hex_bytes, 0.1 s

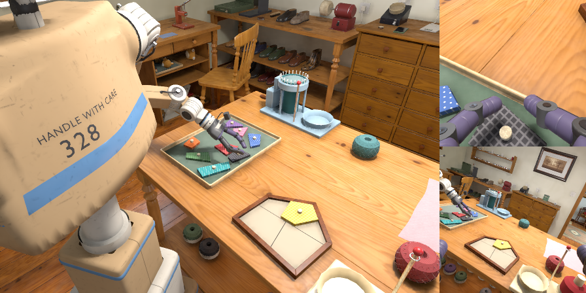R -37 388 146, 42 7 90, 88 -28 -39, 126, tips 0 -74 146, 0 74 147. L 61 667 909, 77 60 -22, -28 0 -96, 21, tips 0 19 146, 0 -18 147. Base. Camera 724, -2 59 81, 100 3 0

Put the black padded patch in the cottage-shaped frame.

8007FC7F98008008000008008008008008008007BD7EF7F28107FF7F4D4A800800800800800800800800800
